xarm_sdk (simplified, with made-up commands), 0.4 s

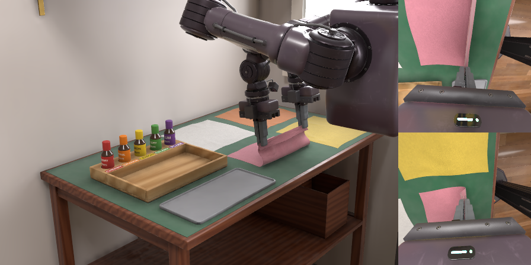R 369 -200 76, -15 0 -99, -99 4 15, 2. L 382 0 73, -15 1 -99, -99 4 15, 2. Base. Camera -446 1172 598, 64 -70 -33, -74 -67 -3
right.set_servo_cartesian([369.3, -200.1, 76.4, 171.4, -0.1, -92.3])
right.set_gripper_position(17)
left.set_servo_cartesian([382.3, -0.5, 72.7, 171.4, 0.4, -92.5])
left.set_gripper_position(15)
base.move(0.0, 0.0, 0.0)

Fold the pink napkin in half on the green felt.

right.set_servo_cartesian([404.3, -201.1, 73.5, 168.8, -0.2, -92.4])
right.set_gripper_position(31)
left.set_servo_cartesian([414.9, -2.0, 70.1, 169.0, 0.3, -92.6])
left.set_gripper_position(5)
